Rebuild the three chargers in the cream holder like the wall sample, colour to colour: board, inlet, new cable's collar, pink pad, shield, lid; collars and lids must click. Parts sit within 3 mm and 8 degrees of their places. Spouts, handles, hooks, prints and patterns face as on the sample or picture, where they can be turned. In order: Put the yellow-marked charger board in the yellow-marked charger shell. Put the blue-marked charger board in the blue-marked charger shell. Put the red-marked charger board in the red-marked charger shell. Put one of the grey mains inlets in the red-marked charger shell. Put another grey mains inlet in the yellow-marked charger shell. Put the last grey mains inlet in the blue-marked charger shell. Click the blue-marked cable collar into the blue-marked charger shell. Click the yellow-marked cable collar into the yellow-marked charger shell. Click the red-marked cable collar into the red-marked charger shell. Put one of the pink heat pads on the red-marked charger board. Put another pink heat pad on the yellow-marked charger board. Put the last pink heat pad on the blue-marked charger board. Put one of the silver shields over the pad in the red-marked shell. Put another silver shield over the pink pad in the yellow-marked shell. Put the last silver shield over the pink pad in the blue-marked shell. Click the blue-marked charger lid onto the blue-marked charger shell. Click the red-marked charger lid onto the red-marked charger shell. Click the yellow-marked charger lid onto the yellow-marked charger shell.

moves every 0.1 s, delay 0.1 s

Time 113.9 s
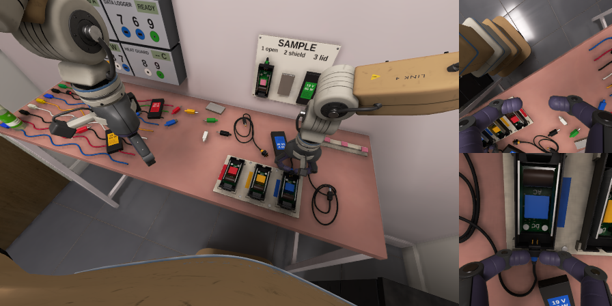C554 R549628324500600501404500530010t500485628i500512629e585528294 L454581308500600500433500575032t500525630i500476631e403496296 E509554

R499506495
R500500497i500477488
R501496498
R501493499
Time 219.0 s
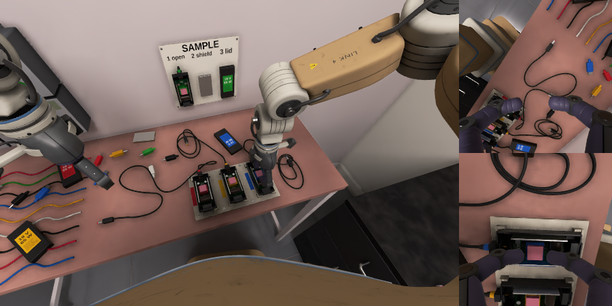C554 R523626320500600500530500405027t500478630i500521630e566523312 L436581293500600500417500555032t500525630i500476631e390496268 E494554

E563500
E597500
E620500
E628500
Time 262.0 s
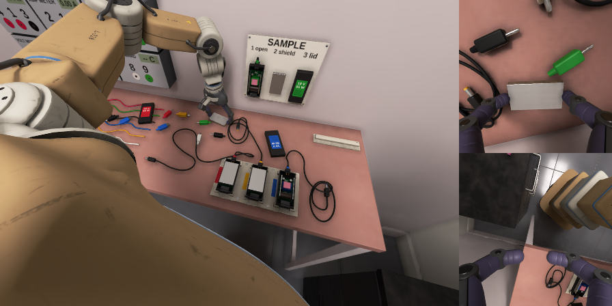C554 R590581244500600500400500503027t500478630i500521630e613495197 L489629386505599509414500551072t500545645i500456645e445535352 E542554

Lt500502500
hold
Li500495500
Li500494500
Li500493501
Li500493501
hold
Li500493500
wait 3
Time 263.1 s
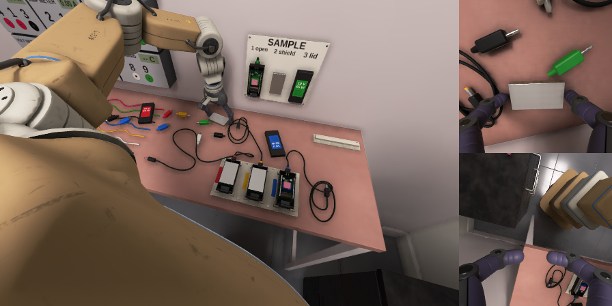C554 R590581245500600500400500503027t500478630i500521630e613495197 L489628386506599509414501551080t500549646i500452646e445535352 E542554

L500494498
L500489498500499501500t500495498i500504498
R500499498 L499486498500493501500t500489492i500512493
L499486497500486500500t500488489i500513492e503491500
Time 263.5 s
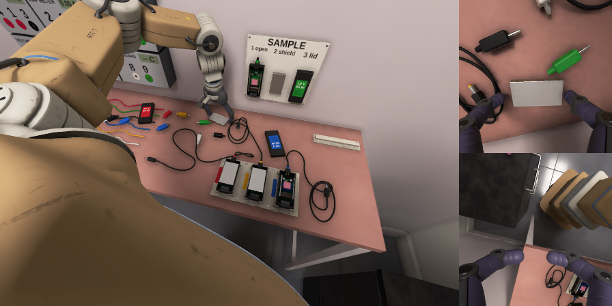C554 R590581244500600500400500503027t500478630i500521630e613495196 L489626385505600509413500549077t500546645i500452646e444534352 E542554

L500485497499476500500t500490488i500511489e506493500
L500484498498467501500t500495498i500504501e512495500
L499482497497460501500t500502502i500503495e511496500
L500481498497457500500t500501500i500503495e513489499
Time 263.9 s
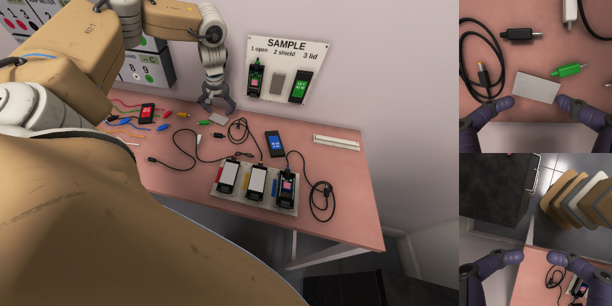C554 R591581244500600500400500503027t500478630i500521630e613495197 L489620385501600508401500511053t500534635i500464638e446532352 E542554

L499495499497457500500i500503493e515492499
L500507500497456499500t500498496
L500512500497456499500t500498497i500499500
L499512499498457499500t500499502i500504499
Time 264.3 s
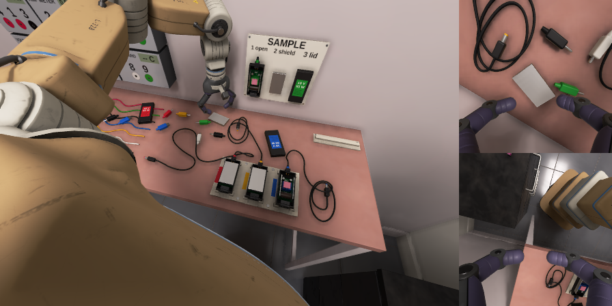C554 R590580244500600500400500503027t500478630i500521630e613495196 L489619385499600503414500448050t500534633i500468632e450529352 E542554

L499511499499465498500t500501501i500500499
L499509498499474498500t500500499i500500499
L500507498499486499500t500499497i500498500
L500506498500494500500
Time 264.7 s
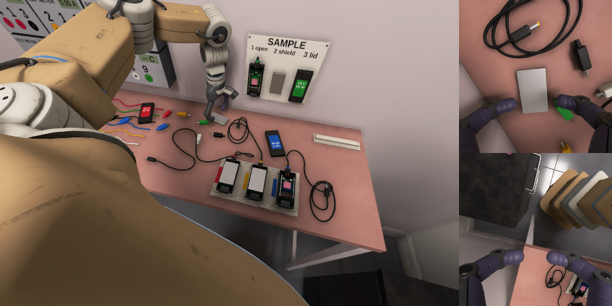C554 R590580244500600500400500503027t500478630i500521630e613495196 L489624385500600500447500415049t500534633i500468631e451535352 E542554

hold
Lt500500499
hold
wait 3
L499499499
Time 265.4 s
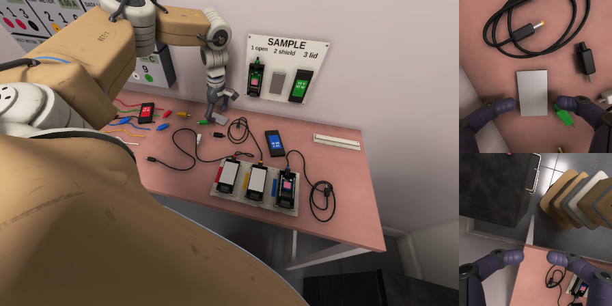C554 R590580244500600500400500503027t500478630i500521630e613495196 L489626385500600500449500414049t500533631i500468631e451536352 E542554

hold
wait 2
L500502500
L500506501
L500508500
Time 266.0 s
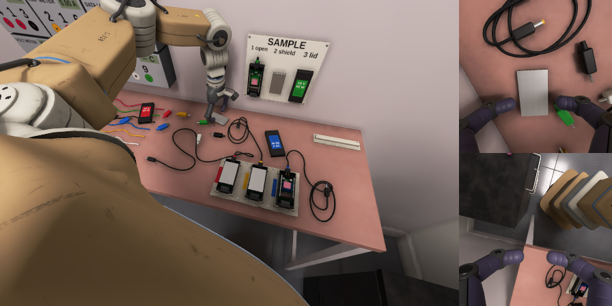C554 R590580244500600500400500503027t500478630i500521630e613495196 L489626386500600500449500414049t500533631i500468631e451536352 E542554

L500508499
L500506499
L500504498
L499502498
